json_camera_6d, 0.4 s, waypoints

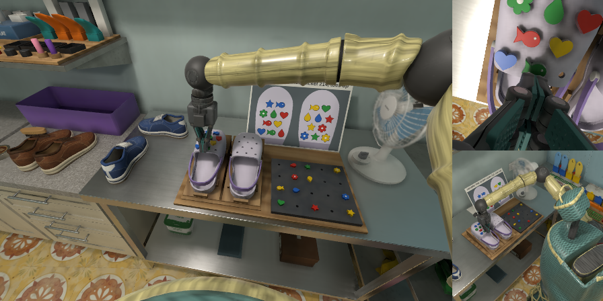R -72 -20 674, -2 81 59, 99 11 -12, 0. Base. Camera 614, 0 -74 -67
{"arm": {"position": [-0.072, -0.020, 0.674], "rotation": [0.160, -0.580, 0.798, 0.987, 0.112, -0.117], "gripper": 0.000}, "base": [0.000, 0.000, 0.000]}

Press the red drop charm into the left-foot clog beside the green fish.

{"arm": {"position": [-0.044, -0.027, 0.674], "rotation": [0.234, -0.630, 0.740, 0.972, 0.156, -0.176], "gripper": 0.035}, "base": [0.000, 0.000, -0.001]}
